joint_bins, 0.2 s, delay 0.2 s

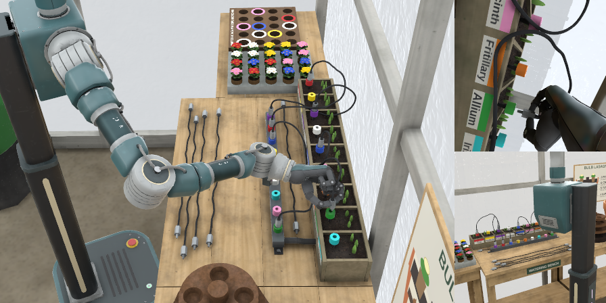R joints 18 65 -37 88 -21 -56 30, 558 -584 151, 13 -93 -35, 99 9 13, 3, tips 16 34 106, 19 58 108, 7 45 62, -10 43 55, -23 42 51. Torso joints 763. Base. Camera -40 -1353 1192, 28 69 -67, 92 -40 -3

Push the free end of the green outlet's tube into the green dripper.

127 126 128 125 124 129 132 0 128 128 128 128 128 128 128 128 128 128 128 128 128 128 128 128 128 128 128
